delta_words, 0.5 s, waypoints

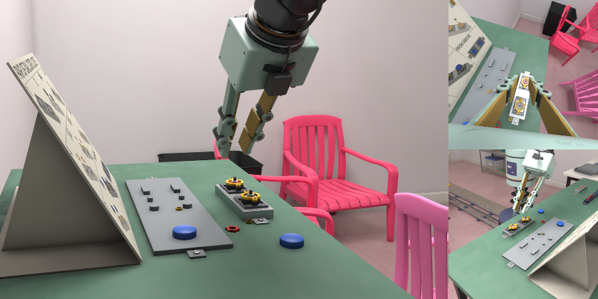R 24 173 902, -20 79 58, 91 -7 40, 33. Camera 293, 0 21 98, 100 -2 0

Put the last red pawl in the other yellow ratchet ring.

R down 1 near 38 tipnear 5 ccw 33 tipright 1
